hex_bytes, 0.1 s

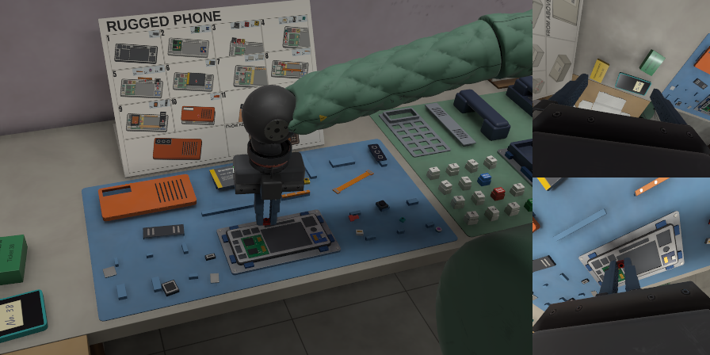R 29 696 739, 1 100 0, 99 -1 12, 12. L -490 509 589, 0 100 0, 88 0 47, 110. Camera 1506, 3 64 77, 100 -4 0

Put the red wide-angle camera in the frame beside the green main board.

82378A8477FC818759EA3802802800800800801000
